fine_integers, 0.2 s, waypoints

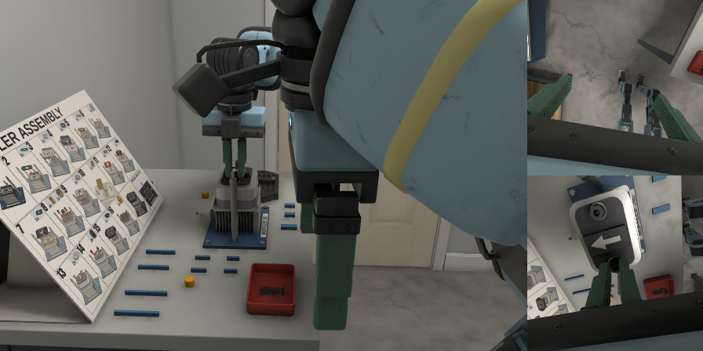R 513 -218 146, 1 1 -100, -100 9 -1, 13. L 412 287 282, 0 0 -100, 0 -100 0, 110. Base. Camera 452 575 471, 1 -92 -39, -100 -1 0
51303,-21809,14581,-21100,23138,-33,1273,41164,28665,28154,31410,4,3,11000,0,0,0

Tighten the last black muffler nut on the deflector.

51194,-21805,14782,-20851,23396,-69,5,41125,28665,28162,31412,1,7,11000,-8,12,-5
